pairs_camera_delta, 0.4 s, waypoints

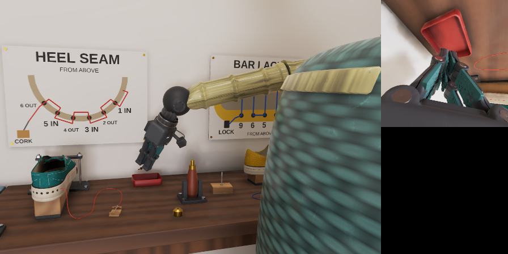R -146 112 951, -47 81 34, -44 12 -89, 2. Camera 315, 2 -99 -14

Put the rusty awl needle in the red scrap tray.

position x=-2 y=+31 z=+6 rotation rx=+0.0 ry=+0.1 rz=+0.1 grip=-2
